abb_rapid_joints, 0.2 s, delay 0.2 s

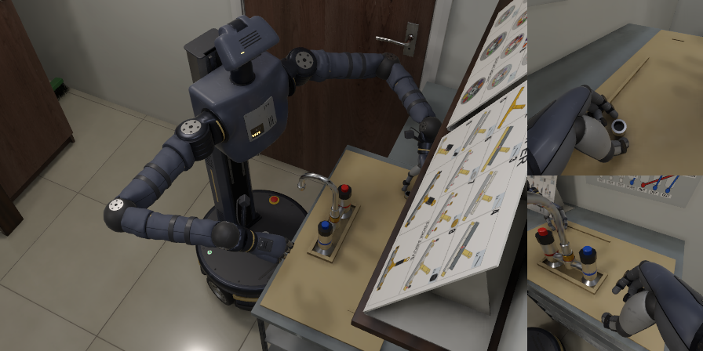R joints 95 80 -90 112 118 -55 7, 459 -252 141, -23 44 -87, 88 47 0, 20, tips 15 22 124, 15 72 125, 6 43 74, -10 41 66, -21 40 59. L joints 59 61 -64 92 105 -47 8, 567 224 23, -19 -54 -82, -94 33 0, 22, tips 15 -21 124, 15 -72 126, 6 -44 74, -10 -40 66, -22 -39 60. Torso joints 620. Base. Camera 1143 -833 1556, -49 40 -77, 69 73 -7
T_ROB_R: MoveAbsJ [95.4,80.1,-90.1,112.3,118.4,-54.8,7.1], vmax, fine, tool0;
T_ROB_R: g_MoveTo 20.3;
T_ROB_R: Set_thumb [14.9,22.2,124.2];
T_ROB_R: Set_index [14.9,71.8,125.2];
T_ROB_R: Set_middle [6.3,43.2,74.0];
T_ROB_R: Set_ring [-9.6,40.6,65.9];
T_ROB_R: Set_little [-21.0,39.5,59.3];
T_ROB_L: MoveAbsJ [58.9,60.7,-64.0,91.9,104.9,-47.3,8.3], vmax, fine, tool0;
T_ROB_L: g_MoveTo 21.8;
T_ROB_L: Set_thumb [14.9,-21.4,124.1];
T_ROB_L: Set_index [15.2,-72.5,125.6];
T_ROB_L: Set_middle [5.8,-43.8,74.1];
T_ROB_L: Set_ring [-10.2,-39.9,65.8];
T_ROB_L: Set_little [-21.6,-39.1,59.8];
Set_torso [619.9];
Set_base [0.0,0.0,0.0];

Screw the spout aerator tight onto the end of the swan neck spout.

T_ROB_R: g_MoveTo 20.1;
T_ROB_R: Set_thumb [15.0,22.1,124.2];
T_ROB_R: Set_index [15.0,71.2,125.2];
T_ROB_R: Set_middle [6.2,43.6,74.0];
T_ROB_R: Set_ring [-9.7,40.8,65.7];
T_ROB_R: Set_little [-21.7,39.5,59.7];
T_ROB_L: MoveAbsJ [58.8,60.7,-64.0,91.9,104.9,-47.2,8.2], vmax, fine, tool0;
T_ROB_L: g_MoveTo 15.0;
T_ROB_L: Set_thumb [15.1,-25.3,125.1];
T_ROB_L: Set_index [15.2,-66.5,125.7];
T_ROB_L: Set_middle [5.7,-43.9,74.2];
T_ROB_L: Set_ring [-10.4,-40.1,65.2];
T_ROB_L: Set_little [-20.8,-39.2,59.2];
